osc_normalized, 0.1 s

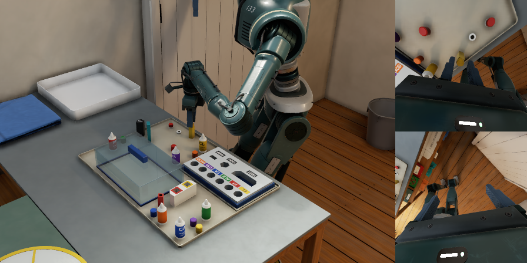R 306 -294 350, 0 0 -100, 0 -100 0, 110. L 331 170 75, 4 -1 -100, -26 -97 0, 30. Base. Camera 353 1710 985, -2 -85 -53, -100 3 0

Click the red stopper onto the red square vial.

[0.000, 0.000, 0.000, 0.000, 0.000, 0.000, -1.00, 0.087, -0.077, 0.026, 0.000, 0.014, 0.138, 0.45, 0.000, 0.000, 0.000]
